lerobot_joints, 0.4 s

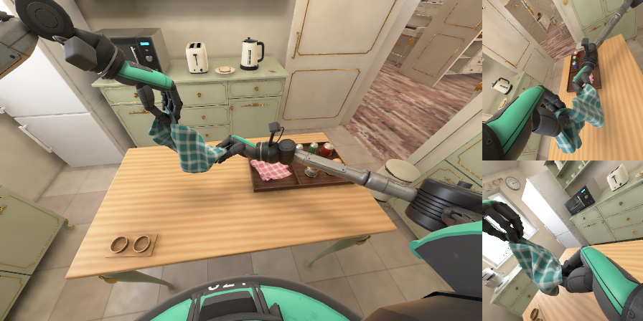R joints 44 48 -65 102 137 -22 0, 446 24 208, -30 93 -21, 95 31 2, 0, tips 15 42 125, 24 49 125, 4 49 125, -12 47 122, -28 49 109. L joints 79 52 -58 107 95 -77 -8, 459 118 339, -1 0 -100, -48 87 0, 0, tips 17 -43 122, 21 -58 125, 4 -55 125, -12 -51 122, -28 -54 109. Torso joints 369. Base. Head -8 46. Camera 90 -12 566, 67 -10 -74, -14 -99 0
{"right_j1.pos": 44.0, "right_j2.pos": 47.7, "right_j3.pos": -64.8, "right_j4.pos": 101.7, "right_j5.pos": 137.3, "right_j6.pos": -21.8, "right_j7.pos": -0.4, "right_grip.pos": 0, "right_thumb_x.pos": 14.7, "right_thumb_y.pos": 42.0, "right_thumb_z.pos": 124.9, "right_index_x.pos": 24.2, "right_index_y.pos": 49.0, "right_index_z.pos": 125.3, "right_middle_x.pos": 4.2, "right_middle_y.pos": 49.4, "right_middle_z.pos": 125.4, "right_ring_x.pos": -12.4, "right_ring_y.pos": 46.7, "right_ring_z.pos": 121.7, "right_little_x.pos": -27.7, "right_little_y.pos": 48.9, "right_little_z.pos": 109.3, "left_j1.pos": 78.6, "left_j2.pos": 52.2, "left_j3.pos": -57.7, "left_j4.pos": 106.7, "left_j5.pos": 94.5, "left_j6.pos": -77.0, "left_j7.pos": -8.3, "left_grip.pos": 0, "left_thumb_x.pos": 17.1, "left_thumb_y.pos": -43.4, "left_thumb_z.pos": 121.8, "left_index_x.pos": 20.8, "left_index_y.pos": -57.8, "left_index_z.pos": 125.3, "left_middle_x.pos": 4.0, "left_middle_y.pos": -55.2, "left_middle_z.pos": 124.9, "left_ring_x.pos": -12.5, "left_ring_y.pos": -51.0, "left_ring_z.pos": 121.6, "left_little_x.pos": -27.5, "left_little_y.pos": -53.8, "left_little_z.pos": 109.1, "t1.pos": 369.0, "forward.pos": 0.0, "left.pos": 0.0, "turn_left.pos": 0.0, "pan.pos": -8.0, "tilt.pos": 46.1}

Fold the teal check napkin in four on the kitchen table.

{"right_j1.pos": 59.5, "right_j2.pos": 46.2, "right_j3.pos": -67.7, "right_j4.pos": 93.0, "right_j5.pos": 136.0, "right_j6.pos": -44.2, "right_j7.pos": 3.6, "right_grip.pos": 0, "right_thumb_x.pos": 17.0, "right_thumb_y.pos": 64.2, "right_thumb_z.pos": 115.8, "right_index_x.pos": 20.0, "right_index_y.pos": 37.0, "right_index_z.pos": 120.9, "right_middle_x.pos": 4.0, "right_middle_y.pos": 44.1, "right_middle_z.pos": 122.8, "right_ring_x.pos": -12.4, "right_ring_y.pos": 46.7, "right_ring_z.pos": 121.7, "right_little_x.pos": -27.6, "right_little_y.pos": 48.9, "right_little_z.pos": 109.3, "left_j1.pos": 75.6, "left_j2.pos": 57.6, "left_j3.pos": -58.4, "left_j4.pos": 111.2, "left_j5.pos": 90.0, "left_j6.pos": -73.1, "left_j7.pos": -1.5, "left_grip.pos": 0, "left_thumb_x.pos": 17.3, "left_thumb_y.pos": -54.9, "left_thumb_z.pos": 117.0, "left_index_x.pos": 20.4, "left_index_y.pos": -47.4, "left_index_z.pos": 121.3, "left_middle_x.pos": 4.3, "left_middle_y.pos": -50.5, "left_middle_z.pos": 122.8, "left_ring_x.pos": -12.5, "left_ring_y.pos": -50.9, "left_ring_z.pos": 121.6, "left_little_x.pos": -27.4, "left_little_y.pos": -54.2, "left_little_z.pos": 109.1, "t1.pos": 369.2, "forward.pos": -0.1, "left.pos": 0.1, "turn_left.pos": 0.0, "pan.pos": -8.0, "tilt.pos": 46.1}
